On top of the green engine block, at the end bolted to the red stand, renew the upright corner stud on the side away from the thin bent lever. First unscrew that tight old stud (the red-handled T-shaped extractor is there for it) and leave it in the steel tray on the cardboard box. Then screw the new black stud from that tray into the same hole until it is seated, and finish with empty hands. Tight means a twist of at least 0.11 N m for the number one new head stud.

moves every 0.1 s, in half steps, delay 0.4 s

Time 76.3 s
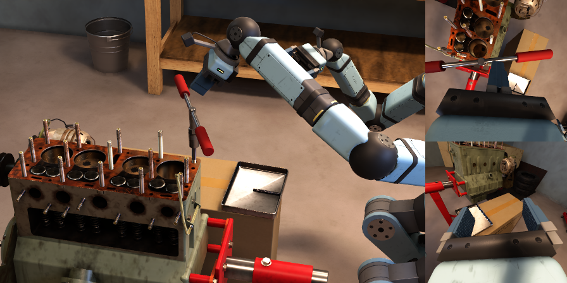C534 R560766744421507439440467573094e650844799 L489716610443582501502500600000e588721556

L484554441
L507558477
L550540495500500498500
L592514502501500496500
L618500524499500494500e558506441
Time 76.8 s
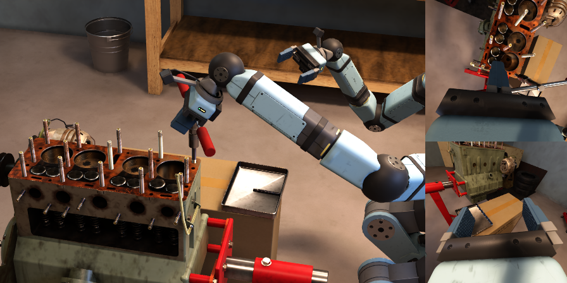C534 R560766744421507439440466573094e650844799 L481724580443582501502500600000e592728546

L626500552500500492500e551500454
L621502586500502492500
L603504608499502494500
L569504634
L535502651e454460562
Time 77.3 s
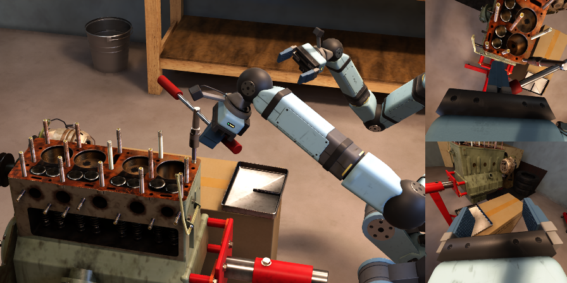C534 R560766745421507439440467573094e650844799 L504729585445584501501500600000e604732532

L495500654e439454585
L461500651e428458605
L425500637502502502500e428470615
L396500619501504506500e431482618
L375500583500504508500e441494610
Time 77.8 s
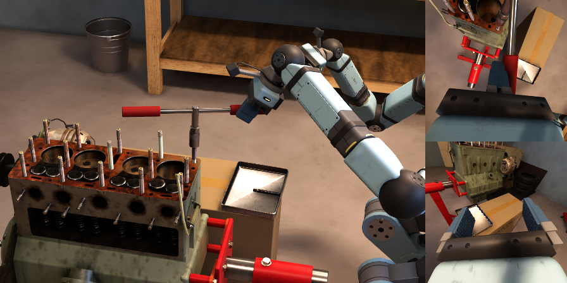C534 R560766744421507439440466573094e650844799 L518730617447585500501500600000e597725542

L375494548502504509500
L435462506503502507500
L503430468
L526426418
L515448383
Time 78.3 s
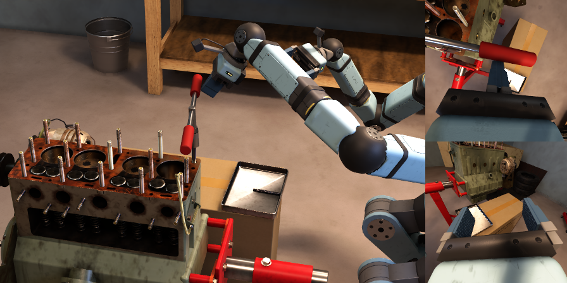C534 R560766745421507439441467573094e650844799 L491730642444583501502500600000e580721571

L491478361
L476494356e528518437
L464500355e526516448
L459504358
L462522373
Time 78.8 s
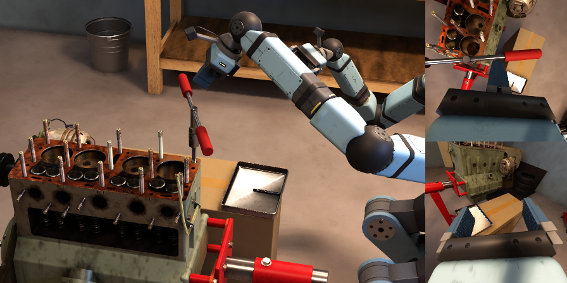C534 R560766745421507439441467573094e650844799 L491716619443582501502500600000e587720559

L470542395
L487556440
L507558479
L550538497498500498500
L591514504499500496500
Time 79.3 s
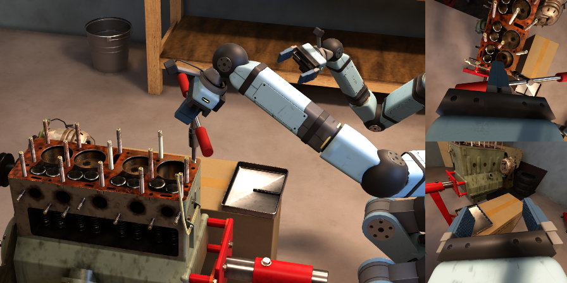C534 R560766744421507439440467573094e650844799 L482720583443582502502499600000e591726547

L618500524499500494500e556506443
L624502552500500492500e549502455
L617504585500500492500e527496477
L599504610e503486503
L565502635501502496500e476472534
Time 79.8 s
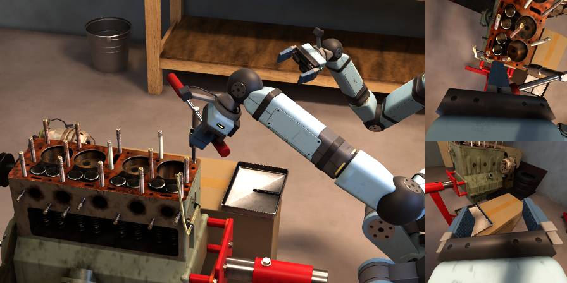C534 R560766744421507439440467573094e650844799 L498729582444583501502500600000e601732534

L533500648501502496500
L493500652
L460500647500502500500
L424500633499502504500
L396500612501502506500e434478617
